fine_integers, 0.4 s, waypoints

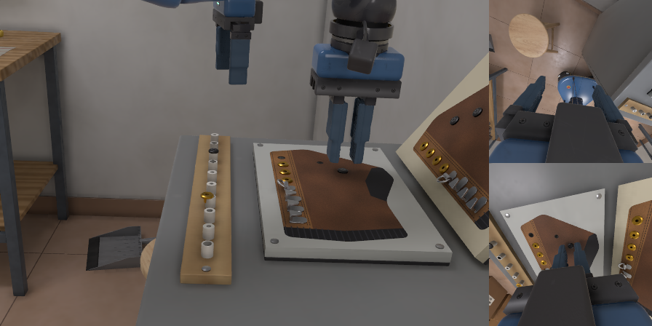R 634 -127 28, 0 0 -100, 98 -22 0, 17. L 567 203 49, 0 0 -100, 0 -100 0, 94. Base. Camera 350 -703 266, 25 89 -38, 97 -24 5
63387,-12686,2802,-24499,-19631,-20,1709,56660,20317,4878,-31415,1,10,9400,0,0,0

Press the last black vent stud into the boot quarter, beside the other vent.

58222,-10408,3915,-24538,-19670,-25,2319,56631,20319,4899,-31415,1,-2,9400,1,6,2
